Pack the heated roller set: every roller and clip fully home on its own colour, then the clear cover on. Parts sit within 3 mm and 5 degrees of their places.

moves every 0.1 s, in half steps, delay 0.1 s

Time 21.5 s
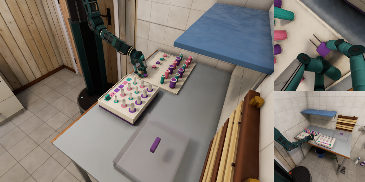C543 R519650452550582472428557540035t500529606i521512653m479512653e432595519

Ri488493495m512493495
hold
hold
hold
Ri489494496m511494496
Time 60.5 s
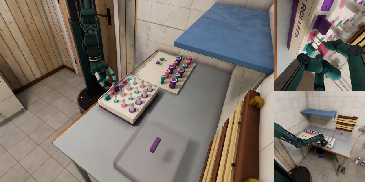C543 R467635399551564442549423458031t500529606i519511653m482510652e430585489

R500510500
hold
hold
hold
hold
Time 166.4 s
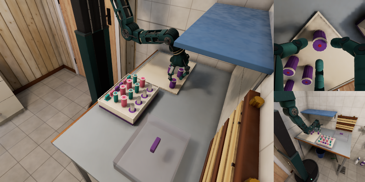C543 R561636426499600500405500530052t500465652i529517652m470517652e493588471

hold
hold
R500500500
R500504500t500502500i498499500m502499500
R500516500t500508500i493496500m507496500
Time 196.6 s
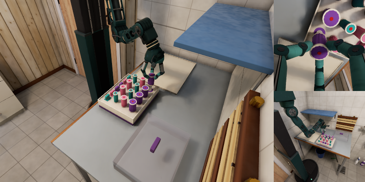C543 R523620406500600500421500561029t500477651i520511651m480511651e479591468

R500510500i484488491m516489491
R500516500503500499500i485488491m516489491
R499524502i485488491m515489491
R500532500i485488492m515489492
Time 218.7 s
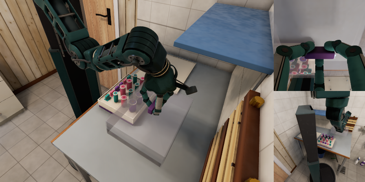C543 R518597335500600500411500454023t500480653i517510653m483510652e459567365

R469504589
R469506589501500503500
R469506589
R469506589
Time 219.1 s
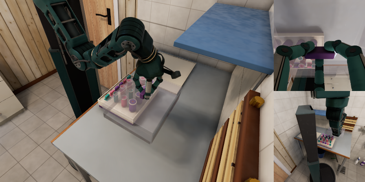C543 R512599354499600500411499454023t500480653i517510653m483510652e453577377

R469506589502498501500
R468506588
R468506586502500501500
R471506585
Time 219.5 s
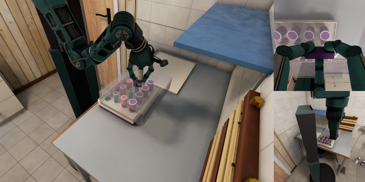C543 R505601373499600500411499454023t500480653i517510653m483510652e446584388

R473506580
R477506570
R479504560
R483502549
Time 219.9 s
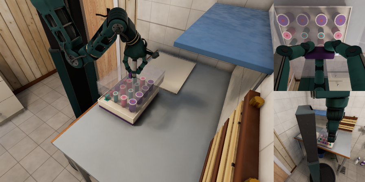C543 R499602391499600500411499454023t500480653i517510653m483510652e437588398

R486500535502500501500
R491500524
R495498513
R497498507
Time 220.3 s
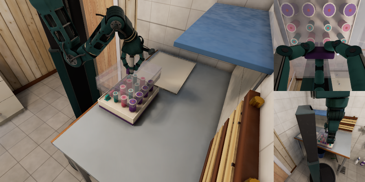C543 R497603396499600501411499454023t500480653i517510653m483510652e435589400

R499498502
hold
hold
R497506501498500499500
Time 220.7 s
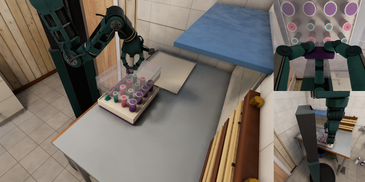C543 R497603397499600501411499454023t500480653i517510653m483510652e435589400

R496516500497500497500
R496528500
R497536501
R499544502
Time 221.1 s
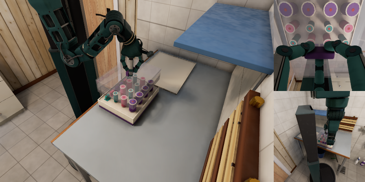C543 R497609397500600500411500454023t500480653i517510653m483510652e430590402

R500548500
R500540500
R498530499
R500518500
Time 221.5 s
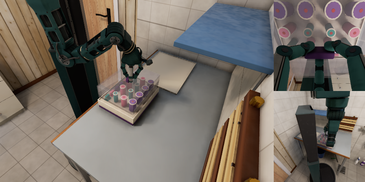C543 R497617397500600500411500454023t500480653i517510653m483510652e425591403

R500508500
R499502502
hold
hold
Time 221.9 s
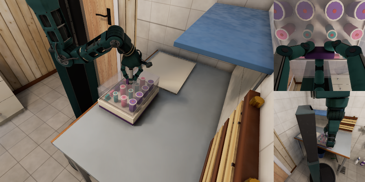C543 R497620397500600500411500454023t500480653i517510653m483510652e424591403

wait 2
R498498499
R498502499
R498504499
R498504499
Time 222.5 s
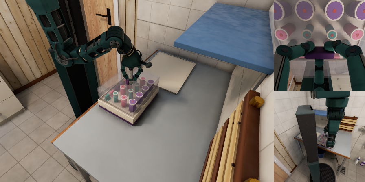C543 R497620397500600500411500454023t500480653i517510653m483510652e423591403

R500504500
R500506500
R500506500
R498506499
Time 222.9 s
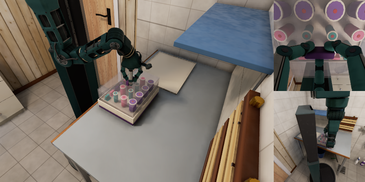C543 R497622397500600500411500454023t500480653i517510653m483510652e423591403

R498506499
R500506500
R500504500
R500504500
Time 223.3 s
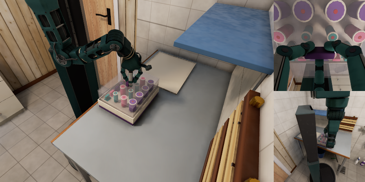C543 R497623397500600500411500454023t500480653i517510653m483510652e422592403

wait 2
Rt500500499i499500500m507496497
Rt500499500m501500500
Ri501500500m499500500
Rt500499500i501501500m499501500
Rt500498500i502501500m499501500
Rt500497500i503502500m498501500
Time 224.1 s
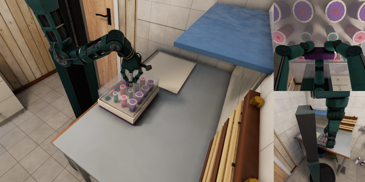C543 R497624397500600500411500454027t500479653i518511653m481511653e422592404

Rt500491500i508505500m493504500
Rt500487500i512507500m486508500
Rt500482500i514508500m480511499
R500498500t500483500i515509500m477513498
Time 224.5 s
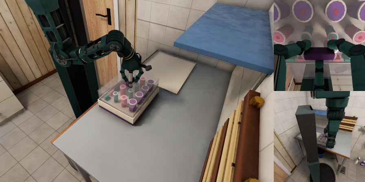C543 R497624397500600500411500454042t500470653i525515653m475515653e422592404

R500486500t500485499i515509499m478513497
R500470500501498498500i511506500m492504500
R498450499500498494500t500496500i505503500m501499501
R498438499498500489500
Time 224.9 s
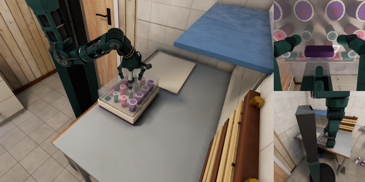C543 R497621397500600500412500453087t500451652i542524652m451528651e423591403

R497442501498500484500m504498501
R497456501497500480500
R497466501499500480500
R497470501500500485500
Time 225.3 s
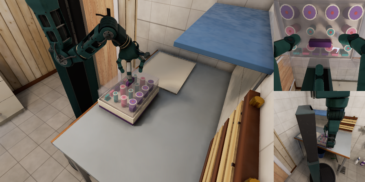C543 R497608397514599498412511453084t500450653i544525653m456525652e421592404

R500478500499500491500
R501486498
R503492499499500497500
hold
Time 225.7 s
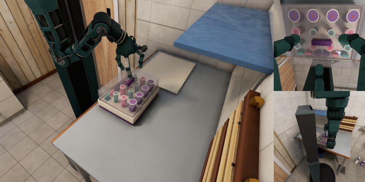C543 R497604397520598498413516453084t500450653i544525653m456525652e420592404

R500500500500500500500
hold
hold
hold
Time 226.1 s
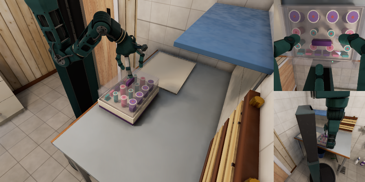C543 R497604397520598498413517453084t500450653i544525653m456525652e420592404

hold
hold
hold
hold
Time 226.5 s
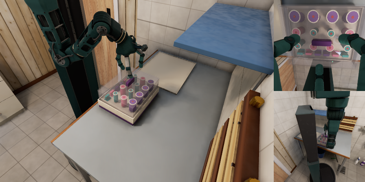C543 R497604397520598498413517453084t500450653i544525653m456525652e420592404

hold
hold
hold
hold
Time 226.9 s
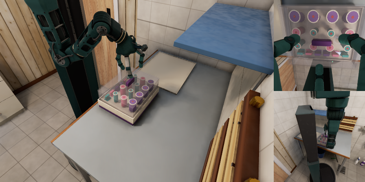C543 R497604397520598498413517453084t500450653i544525653m456525652e420592404

done
